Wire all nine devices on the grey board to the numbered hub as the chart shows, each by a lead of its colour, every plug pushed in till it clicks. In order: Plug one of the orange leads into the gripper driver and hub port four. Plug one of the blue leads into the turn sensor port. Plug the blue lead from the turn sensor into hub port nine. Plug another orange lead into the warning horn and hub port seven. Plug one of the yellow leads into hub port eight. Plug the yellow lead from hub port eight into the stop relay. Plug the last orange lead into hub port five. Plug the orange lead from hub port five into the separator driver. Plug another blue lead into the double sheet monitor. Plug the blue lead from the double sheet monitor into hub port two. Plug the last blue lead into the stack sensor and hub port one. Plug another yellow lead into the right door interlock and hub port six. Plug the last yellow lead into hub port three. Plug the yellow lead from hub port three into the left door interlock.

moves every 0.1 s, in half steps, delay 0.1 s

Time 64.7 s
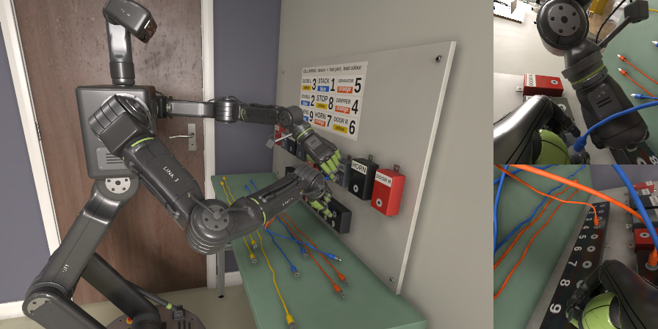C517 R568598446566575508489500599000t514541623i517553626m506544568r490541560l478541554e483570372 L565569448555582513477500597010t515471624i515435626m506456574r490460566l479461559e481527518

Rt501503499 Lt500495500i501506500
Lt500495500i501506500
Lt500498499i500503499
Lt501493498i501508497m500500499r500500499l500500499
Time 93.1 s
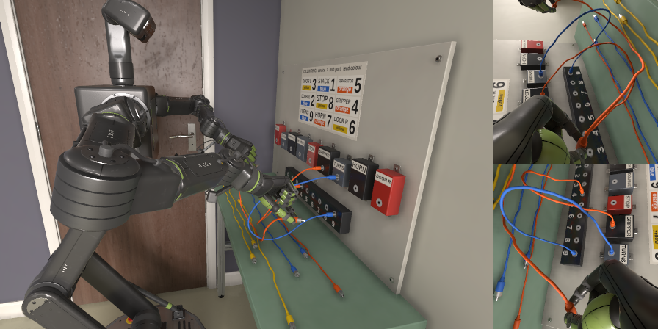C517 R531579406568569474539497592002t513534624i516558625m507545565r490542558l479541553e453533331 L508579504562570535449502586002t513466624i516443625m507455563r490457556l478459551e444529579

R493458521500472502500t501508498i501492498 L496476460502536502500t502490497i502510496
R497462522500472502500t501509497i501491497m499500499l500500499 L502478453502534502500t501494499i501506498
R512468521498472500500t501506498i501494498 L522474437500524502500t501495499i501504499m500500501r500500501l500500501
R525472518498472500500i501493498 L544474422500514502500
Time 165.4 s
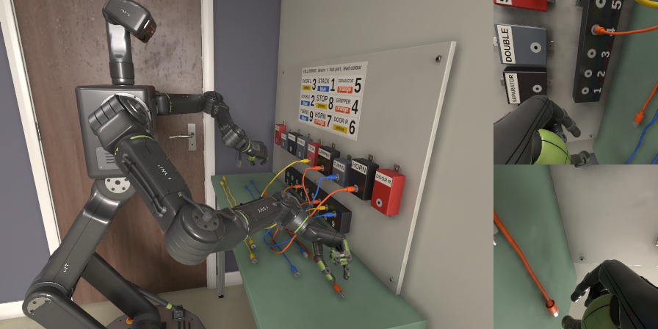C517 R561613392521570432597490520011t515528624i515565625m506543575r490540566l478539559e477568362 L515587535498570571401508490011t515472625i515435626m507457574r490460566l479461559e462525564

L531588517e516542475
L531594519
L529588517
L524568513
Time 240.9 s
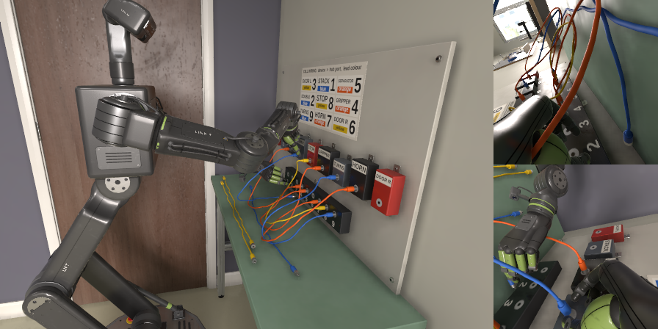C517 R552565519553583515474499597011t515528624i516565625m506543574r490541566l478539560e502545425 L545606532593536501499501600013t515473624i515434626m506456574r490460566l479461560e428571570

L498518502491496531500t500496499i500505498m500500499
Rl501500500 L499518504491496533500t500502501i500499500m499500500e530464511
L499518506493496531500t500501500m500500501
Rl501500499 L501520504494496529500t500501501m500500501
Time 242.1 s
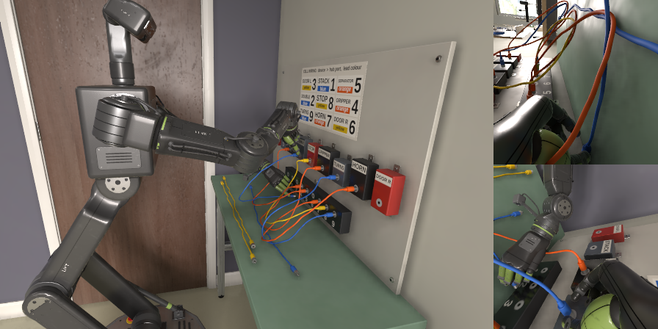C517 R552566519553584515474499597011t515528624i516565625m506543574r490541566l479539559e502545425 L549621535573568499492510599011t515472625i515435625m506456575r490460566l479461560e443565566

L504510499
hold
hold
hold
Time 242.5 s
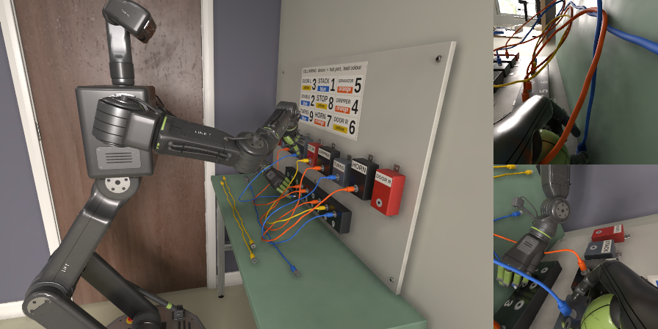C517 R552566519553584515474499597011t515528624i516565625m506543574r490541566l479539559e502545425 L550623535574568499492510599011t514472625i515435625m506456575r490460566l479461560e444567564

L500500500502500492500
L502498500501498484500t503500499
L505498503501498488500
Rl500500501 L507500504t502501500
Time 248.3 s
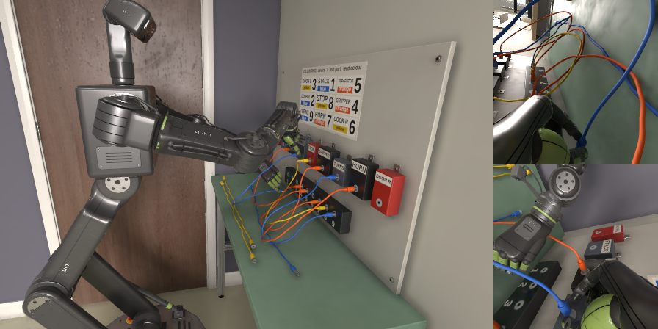C517 R552566519553583515474499597011t515528624i516565625m506543574r490541566l479539559e502545425 L538614532564577510484501599001t515465625i516441626m507456565r490458558l478459552e439550577

L503446486504490491500
L508454490501494494500e509468504
L510466492
L505480495
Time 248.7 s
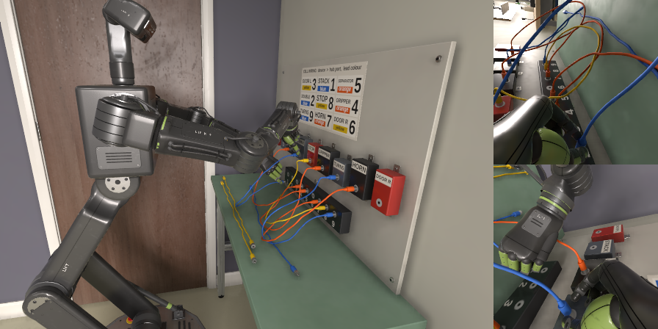C517 R552566519553584515474499597011t515528624i516565625m506543574r490541566l479539560e502545425 L539603530569571516477500597001t515465625i516441626m507456566r490458559l478459553e440541580

hold
Rl501499500
hold
Rl501500500
hold
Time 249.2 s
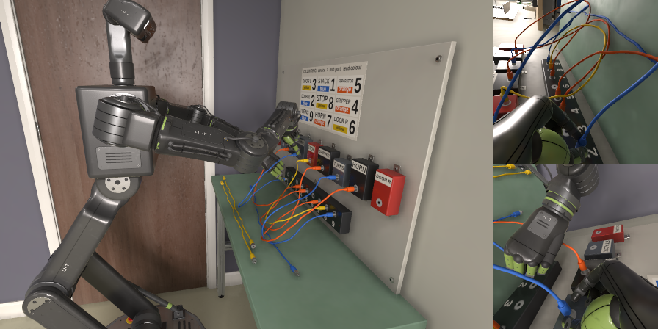C517 R552566519553584515474499597011t515528624i516565625m506543574r490541566l479538560e502545425 L540600530569571516477500597001t515465625i516441626m507456566r490458559l478459553e440540580

L501498496
L509494498500500502500
L515492497499500504500
L519490498t500492498
L516492500500500502500
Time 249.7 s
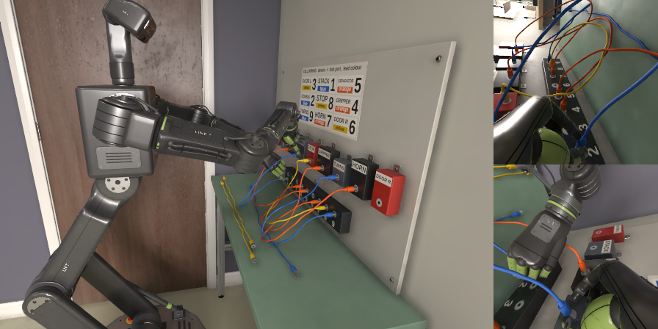C517 R552566519553584515474499597011t515528624i516565625m506543574r490541566l480539560e502545425 L542600530568572516477500597001t515465625i516441626m507456566r490458559l478459553e442540579

Rl500501500 L515494499500500502500
L508498500
L506496499500500502500
L504496499500500502500
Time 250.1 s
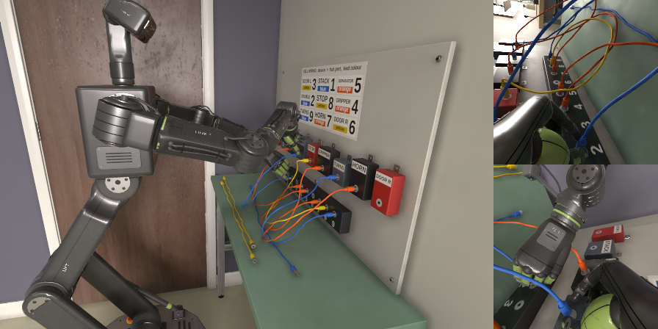C517 R552566519553583515474499597011t515528624i516565625m506543574r490541566l480539559e502545425 L545599530567573515477500597001t514465625i516441626m507456566r490458559l478459553e444541578

L504496499500500502500t500490497i501509497
L502498498t500489497i502510497m500500499r500500499l501500499
Lt500488496i502512496m500499498r500500498
Lt500487496i502513496l500500498
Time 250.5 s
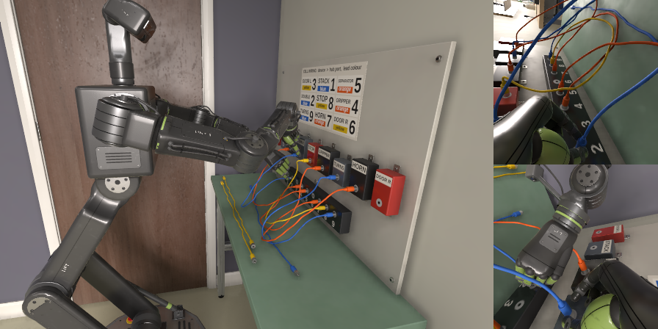C517 R552566519553584515474499597011t515528624i516565625m506543574r490541566l480540560e502545425 L545599530565574515477500597001t514465625i516441626m507456566r490458558l478459553e444541577

Lt501483494i503517494
L504498499t502475490i504525489
L510498500t503472488i505527487m500500499
L516496501l500499500
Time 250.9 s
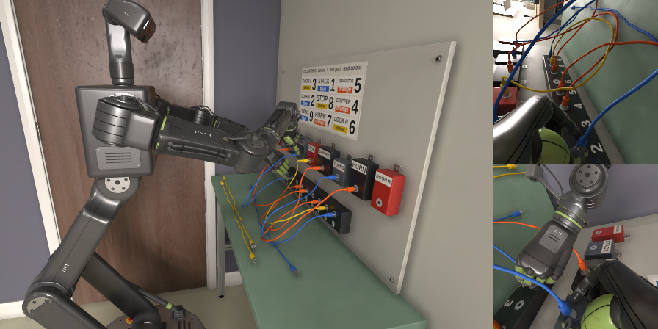C517 R552566519553583515474499597011t515528624i516565625m506543574r490541566l480540559e502545425 L545599530565574515477500597001t515464625i517442626m507455564r490458557l478459551e444541577

L522496503t502472488i503527487r499499499
Rl501500500 L523494505
L519496506
Rl501499500
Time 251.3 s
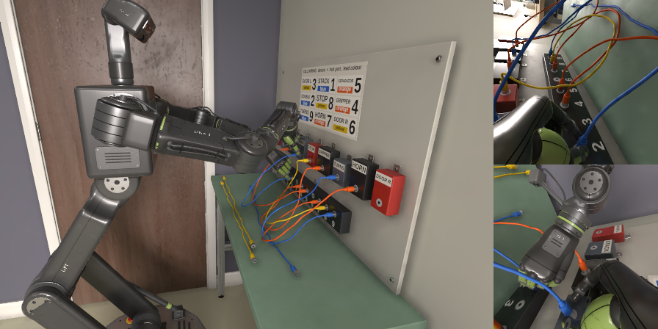C517 R552566519553584515474499597011t515528624i516565625m506543574r490541566l480540560e502545425 L547599531565575515477500597000t516464625i517442626m507455563r490457556l478458551e446542576

Lt502472488
L516498503
hold
hold
L508498502
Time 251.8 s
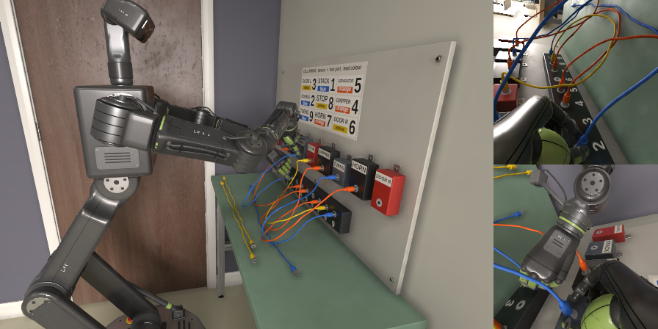C517 R552566519553584514474500597011t515528624i516565625m506543574r490540566l480539560e502545425 L547599531565575515477501597000t517464625i517442626m507455563r489457556l478458551e446542575

L500498498t501478492i502521491
Rl501501500 L500500498t500493498i500507498
Lt500501500i498499500
Lt499503500i494497500
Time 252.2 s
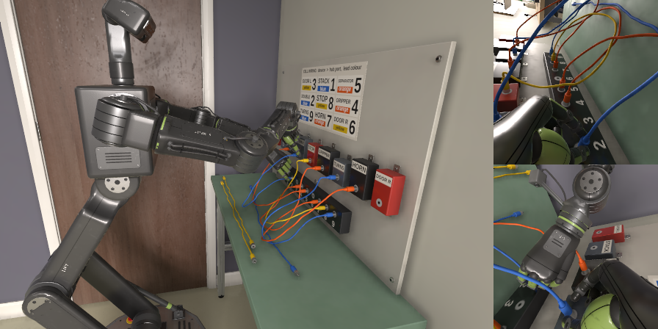C517 R552566519553584515474499597011t515528624i516565625m506543574r491541566l481539559e502545425 L547599531566574515477501597001t517465625i521442626m507455563r489457556l478458551e446542576

Lt500505500i498495500
Lt499507499i498492499m500501505r500502503l501502503
Li497494499m500500506r500501503l500501503
Lt499503499i498498499m500500506r500502506l500501504
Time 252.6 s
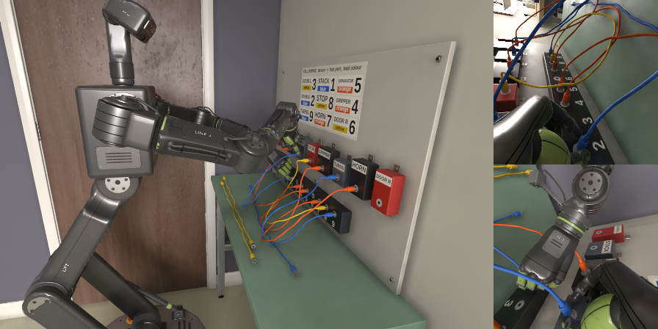C517 R552566519553583515474499597011t515528624i516565625m506543574r491541566l481540559e502545425 L548599531566574515477501597010t516471625i517435626m507456566r490458558l478459553e446542576

L497496497m500500502
R497500493l500501501 L493496496t500499500m499500502l501502504
R492496492 L487494495m499500502r500500502e497488505
R481490492 L479488493r500500502l501501503
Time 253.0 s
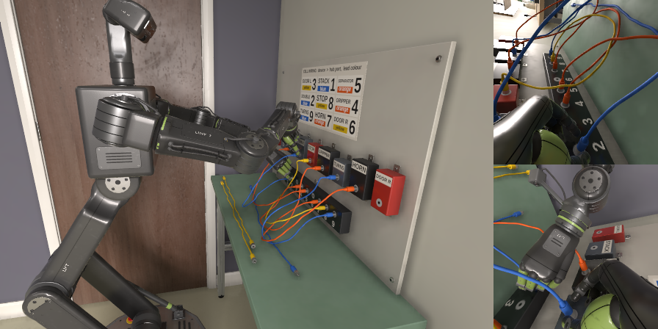C517 R551566518553584514474500597011t515528624i516565625m506543574r491541566l480540560e502545425 L547599531565574515477500597012t515472624i515434625m506456570r490459563l478461557e445542576

R472482490l500499500 L474478490m500500502r500500502
R461478471l499499500 L459474489m500500502r500500502
R457478452 L451472489
R451478432500506500500 L441468487502494500500m500500502
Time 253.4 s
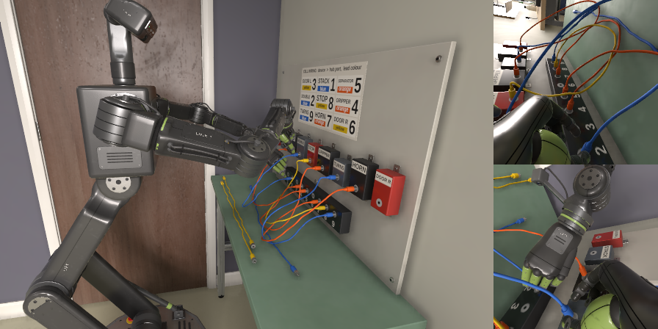C517 R545563514553584514475500597011t515528624i516565625m506543574r490541566l479539560e502546420 L540595529566574515477500597012t515472624i515434625m506456572r490459565l478461559e442537580

R444476420500512500500 L434466485502486500500
R445480414500520498500 L438470484500478500500m500501501
R456486412499530496500 L452474487498472498500
R470498412499536496500 L461478489498468498500
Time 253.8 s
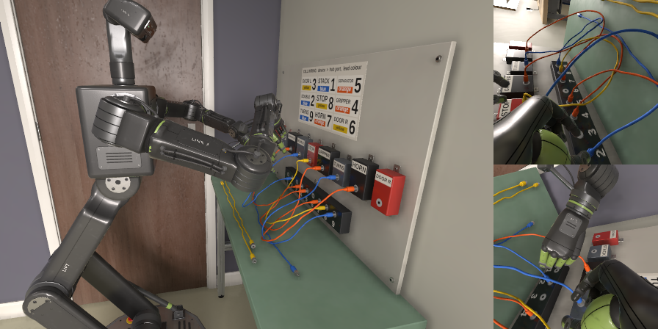C517 R534559497555583508486500599011t515528624i516565625m506543574r490541566l479539560e503550405 L527589527564574523466500594011t515472624i515434625m506456574r490459565l478461559e433535585

R485506411499536496500 L463478492500468498500
R493512408499536496500 L463478490501468496500
R498512407499536494500 L463476490501468496500
R496512407497538493500 L461476491500468498500
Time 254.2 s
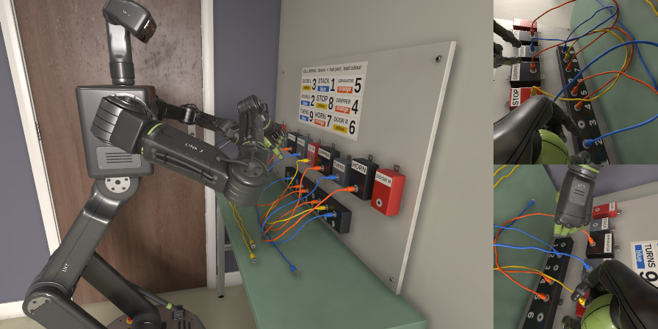C517 R532561478559581493512500599011t515528624i516565625m506543574r490541566l479539560e500553391 L519584526558572537445501584011t515472624i515434625m506457574r490459566l478461559e429540585

R496512407497538495500 L460476493500468498500
R497512409499536496500 L463478502501468496500
R497514409499536494500 L468480514501468496500
R497514409497536493500 L476482525500468498500
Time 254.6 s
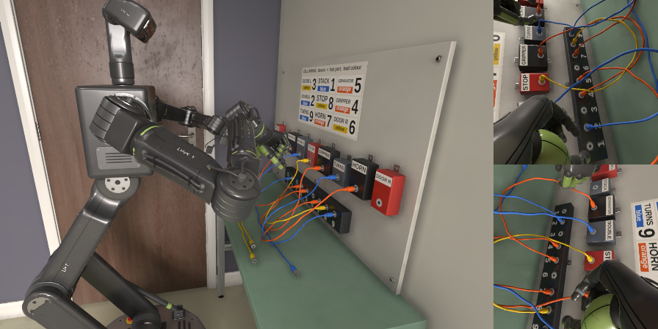C517 R531563458558578477538499592011t515528624i516565625m506543574r490541566l479539560e495555379 L511579527550571550427503568011t515472624i515434625m506457574r490459566l478461559e429543584

R497512409497538495500 L484486533500468498500
R499512412499538496500 L489490539500470498500
R499514410499536494500 L491490539500470498500
R503514413497536493500e470492450 L493490540500468498500e508496502
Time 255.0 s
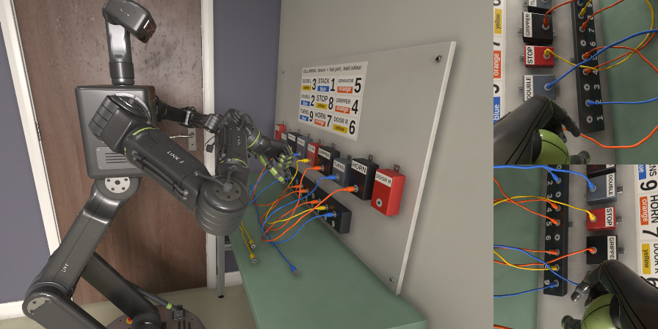C517 R531567438552576461562498578011t515528624i516565625m506543574r490541566l479539560e489557368 L508577535538571559413505550011t515472624i515434625m506457574r490459566l478461559e430544584

R505514413497536493500 L493490540500468498500
R505514411499536494500 L495492542501468496500
R505514411499536496500 L495494542501468496500
R504514409499538496500 L495494542500468498500
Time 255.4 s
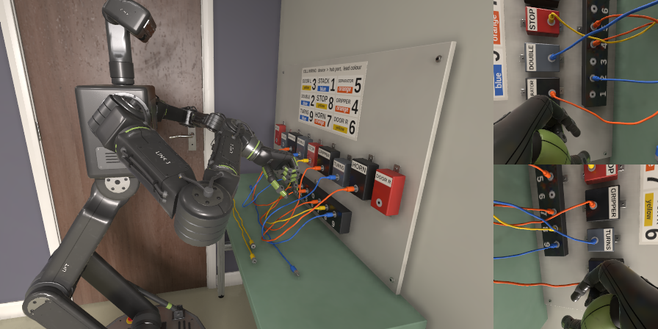C517 R532570418544573448580495559011t515528624i516565625m506543574r490541566l479539560e482555357 L506576544525570567404507528011t515472624i515434625m506457574r490459566l478461559e430543584

R499516410497536493500 L495498542500470498500
R493524408497534493500 L496510538500470498500
R490536414499530496500 L499524531500468498500
R488562442500520498500 L504538521500468498500
